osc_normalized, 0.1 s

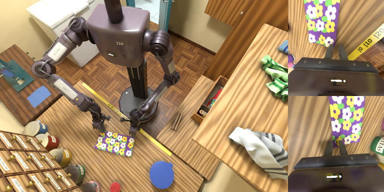R 514 -75 868, 45 16 -88, 88 8 46, 21. L 484 158 868, 46 -3 -89, -89 -8 -46, 20. Base. Camera 599 311 1879, -39 -15 -91, -27 96 -4

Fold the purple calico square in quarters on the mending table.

[-0.029, -0.004, 0.022, -0.005, 0.038, 0.001, 0.63, -0.032, -0.003, 0.024, -0.004, 0.037, -0.001, 0.63, 0.000, 0.000, 0.000]
